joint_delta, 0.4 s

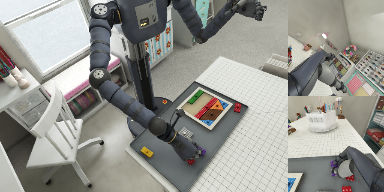R joints 65 32 -88 54 104 -19 23, 720 -149 36, 5 61 -79, 100 -9 0, 2, tips 15 34 124, 17 56 126, 7 44 69, -10 40 61, -22 40 56. L joints 17 21 18 127 74 -54 53, 510 222 433, 31 -95 5, -91 -31 -29, 96, tips 15 12 123, 21 -106 124, 4 -106 125, -13 -107 122, -28 -104 102. Torso joints 847. Camera 957 -444 794, -63 26 -74, 51 85 -14

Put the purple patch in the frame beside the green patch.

R515538533568554422391498t500504499i501496499m500500500r500500500l500499500 L500500500499500500500500
